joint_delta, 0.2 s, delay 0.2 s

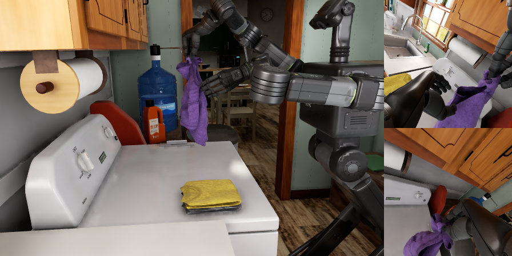R joints 129 8 -96 68 74 -109 88, 545 -86 1324, 15 -14 -98, 73 -65 21, 0, tips 15 39 124, 22 52 126, 3 50 125, -12 47 121, -27 49 110. L joints 98 10 -81 116 30 -115 166, 484 -36 1220, 77 -47 -44, -52 -85 0, 38, tips 15 -20 124, 21 -73 125, 4 -74 126, -12 -74 122, -28 -76 109. Torso joints 332. Base. Camera 593 1048 1353, -4 -96 -26, -100 5 -2

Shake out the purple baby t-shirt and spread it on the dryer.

R500500500500500500500501t505536481i496478490m502491495r500500500l500500500 L500501501500500501499501t500500500i500499500m500500500r500500500l500500500 B500500500
